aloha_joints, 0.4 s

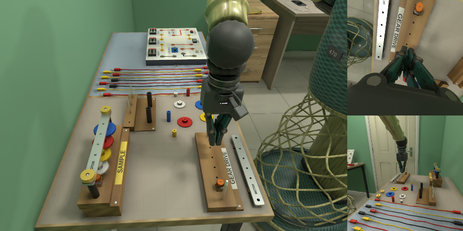R joints 120 4 60 99 -61 -61 -3, 642 194 91, 0 1 -100, 99 -13 0, 3. Torso joints 551. Camera 817 576 499, -14 -75 -65, -98 18 1
[2.088, 0.061, 1.039, 1.725, -1.063, -1.058, -0.055, 0.02, 0.551]

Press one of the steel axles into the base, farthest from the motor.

[2.086, 0.060, 1.036, 1.724, -1.064, -1.055, -0.054, 0.00, 0.551]
